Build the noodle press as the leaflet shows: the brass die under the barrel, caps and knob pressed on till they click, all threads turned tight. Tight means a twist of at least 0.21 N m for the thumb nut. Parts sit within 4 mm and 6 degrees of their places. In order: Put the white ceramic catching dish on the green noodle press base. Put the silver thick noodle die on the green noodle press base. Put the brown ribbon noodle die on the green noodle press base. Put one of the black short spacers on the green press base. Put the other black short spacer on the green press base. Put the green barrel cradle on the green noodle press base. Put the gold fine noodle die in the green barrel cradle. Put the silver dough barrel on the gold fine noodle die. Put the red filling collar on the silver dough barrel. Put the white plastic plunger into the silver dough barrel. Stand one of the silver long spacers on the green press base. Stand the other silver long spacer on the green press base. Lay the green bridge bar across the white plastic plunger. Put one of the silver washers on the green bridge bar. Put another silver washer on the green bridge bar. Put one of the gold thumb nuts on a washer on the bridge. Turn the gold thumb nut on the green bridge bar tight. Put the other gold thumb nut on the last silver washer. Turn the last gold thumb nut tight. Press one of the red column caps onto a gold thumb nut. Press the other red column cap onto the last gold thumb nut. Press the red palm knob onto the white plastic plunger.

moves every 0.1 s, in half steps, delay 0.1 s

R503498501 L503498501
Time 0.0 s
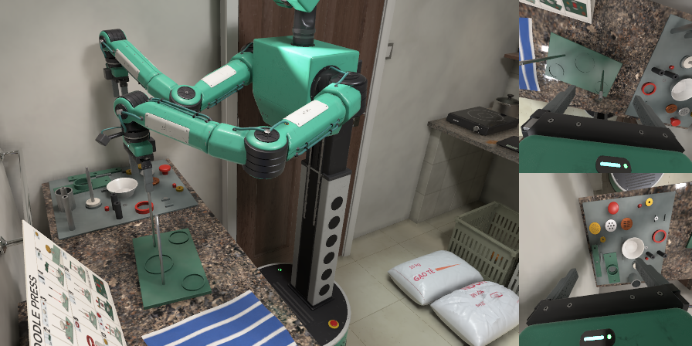C528 R374619611500600500555500417110e443603563 L421639495500600499446501584110e506595460

L503488501
L503470501
L503454501
L503446503
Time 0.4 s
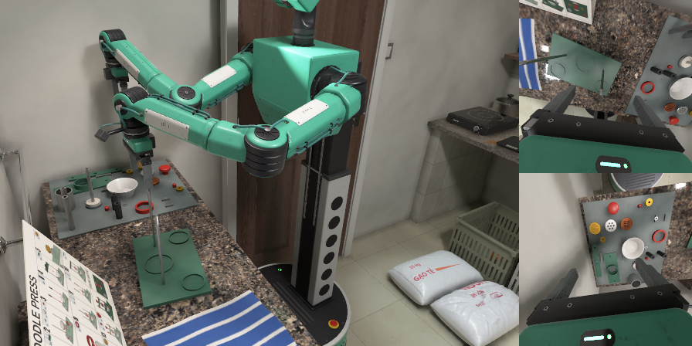C528 R374619611500600500555500416110e443603563 L421635495500600499446501584110e505594460

L503446501
L501454502
L503470501
L503486501
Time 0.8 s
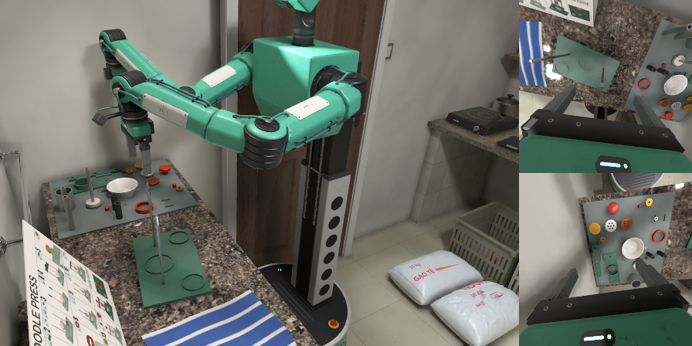C528 R374619611500600500555500416110e443603563 L421625495500600499445501584110e504589460

L503496501
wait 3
L503498503
L504496505
hold
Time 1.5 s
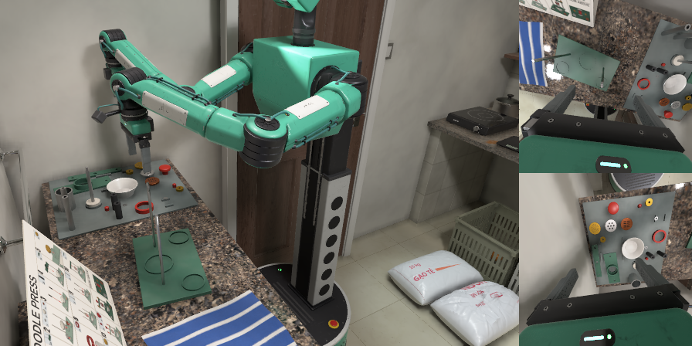C528 R374619611500600500555500416110e443603563 L421624495500600499445501584110e504588460

hold
hold
B499500506
B496500520
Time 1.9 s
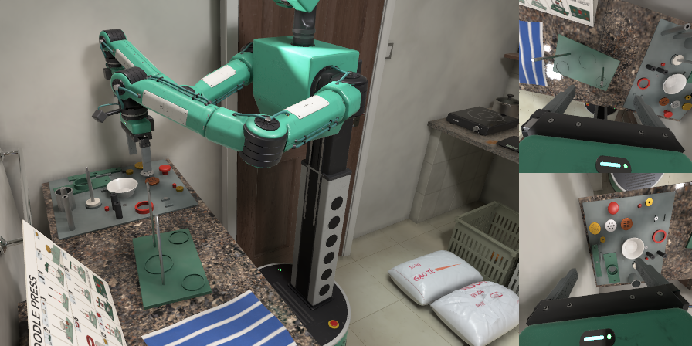C528 R374619610500600500556499417110e443603562 L422624495500600499445501583110e505588460

B493500538
B490501551
B489501557
B489500555
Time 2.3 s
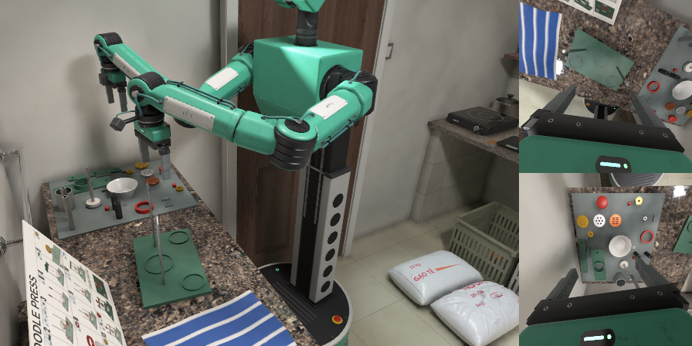C528 R377619591500600500565499424110e449603553 L438624482500600499435501576110e521588458

B491500544
L497500505 B494501527
hold
hold
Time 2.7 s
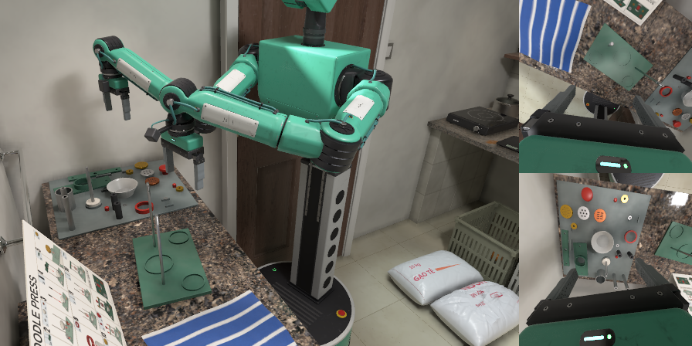C528 R382618573500600500573500432110e460603543 L456623472500600499427500569110e543588458

hold
hold
L505496503
hold
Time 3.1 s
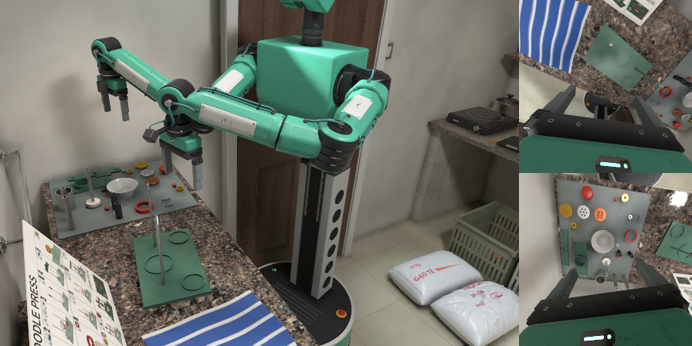C528 R381619574500600500573499432110e460603543 L454624472500600499427501569110e544588458

hold
hold
hold
hold
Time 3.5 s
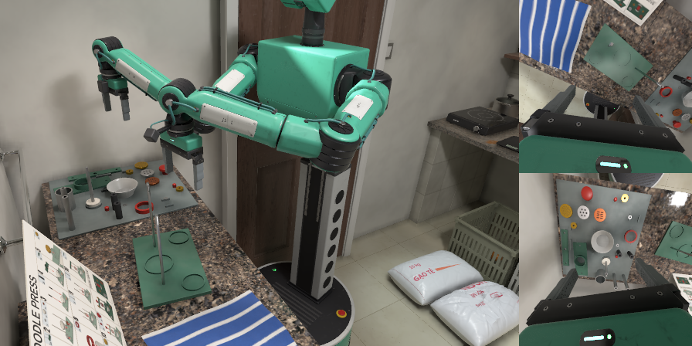C528 R382619574500600500573500432110e460603543 L455624472500600499427501569110e544588458

hold
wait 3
R501500502 L501500502
R503510501e498512501 L503508501e496512501
R503524501e498526501 L503522503e496526501
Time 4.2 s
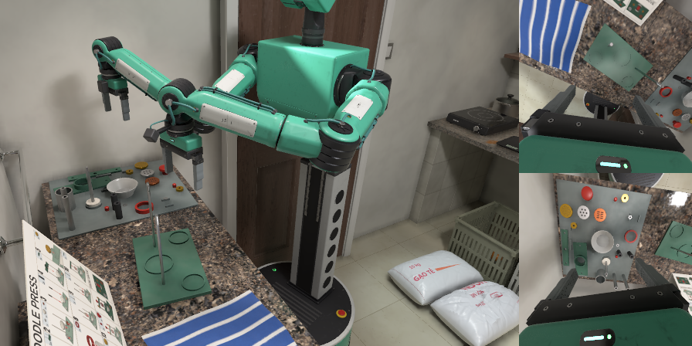C528 R382619574500600500573500432110e460604543 L455624472500600499427501569110e544589458

R503536501e498538501 L503536501e494540502
R501544502e498546501 L501546502e495548504
R501554502e501552502 L501556502e497554503
R501546504e501544502 L501546502e496544501
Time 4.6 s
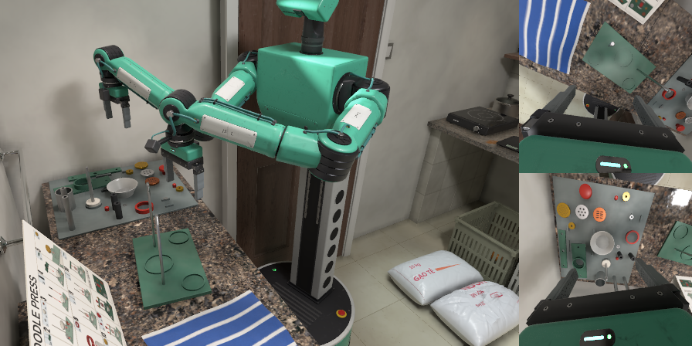C528 R382628574500600500573500432110e460614543 L455633472500600499427501569110e544599458

R503538503e500538500 L503536501e496538501
R503536503e498540501 L503534503e496540501
R503540501e498542501 L503540503e496544501
R500540500e498542501 L501540502e496544501
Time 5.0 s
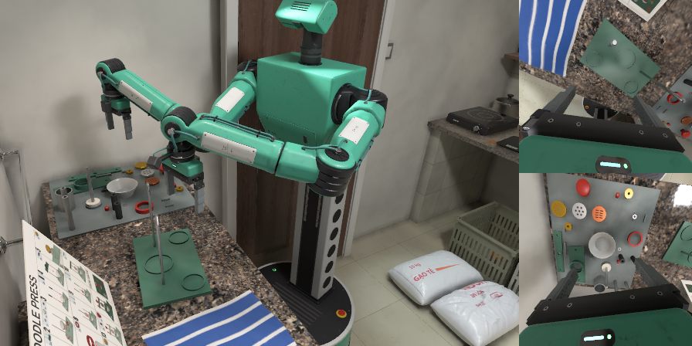C528 R382637574500600500573500432110e460620543 L455642472500600499427501569110e544606458

R501540502e498544501 L501540502e494544502
R501540502e496544501 L501540502e496544501
R503540503e498544501 L503540501e496544501
R503532501e496540501 L503532501e494540502
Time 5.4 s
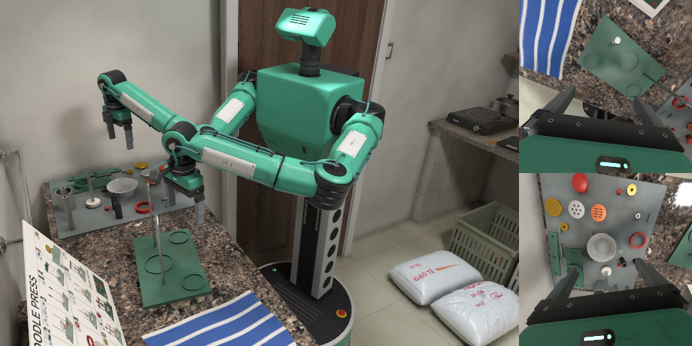C528 R382646574500600500573500432110e460629543 L455651472500600499427501569110e544615458

R503518501e496528501 L503518501e494528502
R501506502
hold
hold
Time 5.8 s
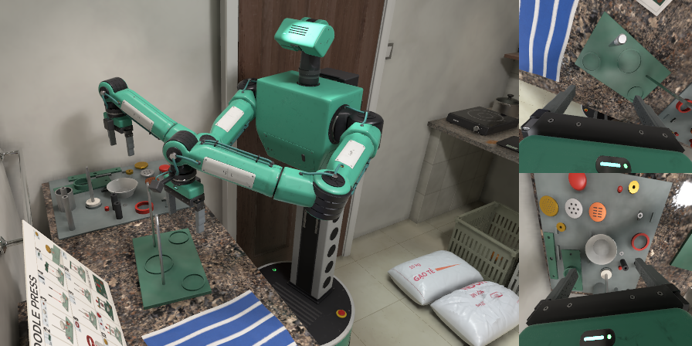C528 R382651573500600500573500432110e460635543 L455656472500600499427501569110e544621458

hold
hold
R495512504496496495460e490496503 L519500500
R486524509491494490460e477488507 L540500500e534490483
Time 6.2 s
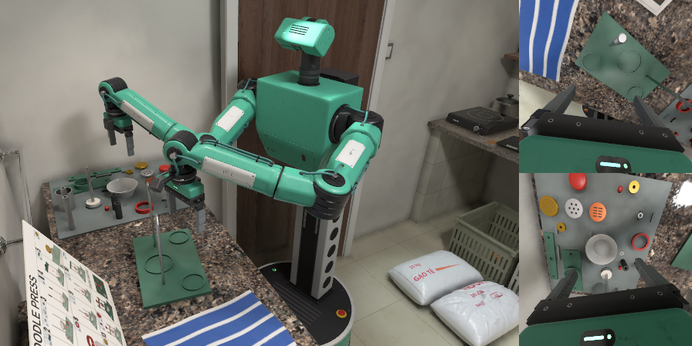C528 R381651574501600499573499432110e460635543 L455656472500600499427501569110e544621458

R477538514488490487460e462484514 L560498498e555480476
R471548515484488484460e452482519 L575498498e566490477
R466558517483486478470e441464525 L589498495e578502474
R460566521481484474500e432448532 L599500494
